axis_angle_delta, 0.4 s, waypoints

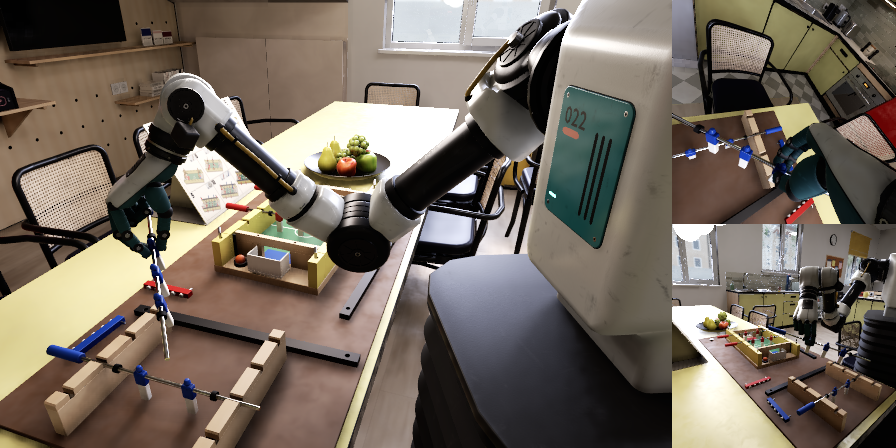R 538 -278 964, -11 2 -99, 94 32 -10, 6, tips 15 35 124, 24 56 126, 6 56 125, -10 43 56, -22 41 51. Base. Camera 292 311 1286, -5 -89 -45, -100 5 0

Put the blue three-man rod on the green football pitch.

position: -0.3 -0.2 0.1; rotation: 0.59 -0.52 0.62 0.2; gripper: 0.0; thumb: 0.2 1.6 -0.6; index: -0.2 -0.9 -0.3; middle: -0.1 -0.9 -0.4; ring: 0.0 0.0 0.0; little: 0.0 0.0 0.0
base: 1.1 1.2 -1.4
